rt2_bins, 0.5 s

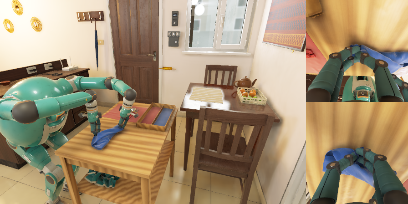R 476 -47 802, -1 0 -100, -31 95 1, 0, tips 0 -7 146, 12 5 147, -12 6 147. L 585 73 799, -33 0 -94, -1 -100 0, 0, tips 0 4 144, 12 -1 146, -12 5 143. Base. Camera 1064 -749 1356, -28 88 -39, 95 30 -1

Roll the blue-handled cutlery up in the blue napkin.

0 151 100 154 126 130 80 255 128 128 128 128 128 128 128 128 128 128 128 128 128 128 128 254 128 128 128 128 128 128 128 128 128 128 128 128
